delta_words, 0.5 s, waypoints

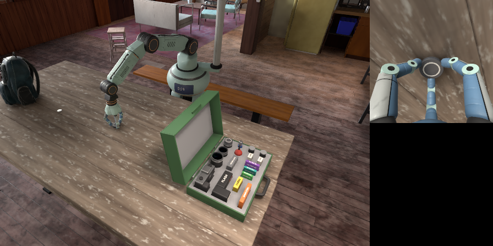R -413 905 1183, 0 100 0, 100 0 -2, 44, tips 0 -30 146, 26 15 147, -26 15 147. Base. Camera 921, 1 60 80, 100 -1 0

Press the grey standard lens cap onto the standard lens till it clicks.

R right 11 up 26 away 3 ccw 2 close 15t500512496i486492495m514492495 B500500500
